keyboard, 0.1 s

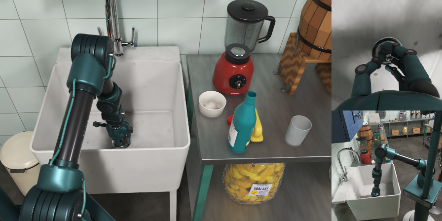R -188 1176 902, 3 98 20, 15 -21 97, 14, tips 0 -13 143, 35 1 144, 12 20 147, -12 19 147, -35 1 144. Camera 1754, 1 73 68, 100 -2 0

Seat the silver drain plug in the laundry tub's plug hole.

> r1 z12 thumb 0 -5 0 index 0 6 0 middle 0 5 0 ring 0 5 0 little 0 7 0
